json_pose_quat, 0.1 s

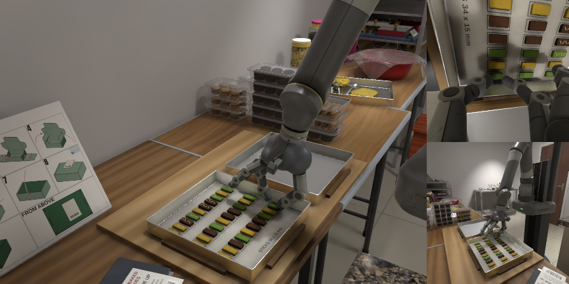R 422 175 50, 18 2 -98, 97 14 18, 16, tips 0 -21 175, 30 105 171, 0 18 177, -30 105 171. Camera -60 897 608, 63 -65 -43, -72 -69 -1
{"arm": {"position": [0.422, 0.175, 0.050], "rotation": [0.062, 0.650, 0.754, 0.069], "gripper": 0.016, "thumb": [0.000, -0.021, 0.175], "index": [0.030, 0.105, 0.171], "middle": [0.000, 0.018, 0.177], "ring": [-0.030, 0.105, 0.171]}}

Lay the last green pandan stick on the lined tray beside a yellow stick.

{"arm": {"position": [0.423, 0.176, 0.076], "rotation": [0.058, 0.652, 0.753, 0.067], "gripper": 0.046, "thumb": [0.000, -0.036, 0.176], "index": [0.030, 0.124, 0.158], "middle": [0.000, 0.034, 0.179], "ring": [-0.030, 0.123, 0.159]}}
